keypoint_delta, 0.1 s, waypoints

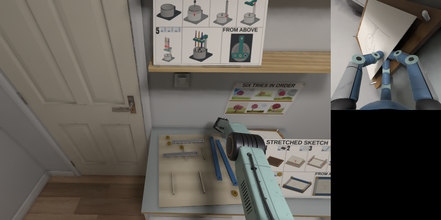R 539 732 593, 83 56 1, -56 83 0, 10, tips 0 -14 146, 11 7 146, -10 6 146. Base. Camera 771, 0 63 78, 100 0 0

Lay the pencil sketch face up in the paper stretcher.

R502496500502500500491513500t500495500i505502500m495502500 B500500500
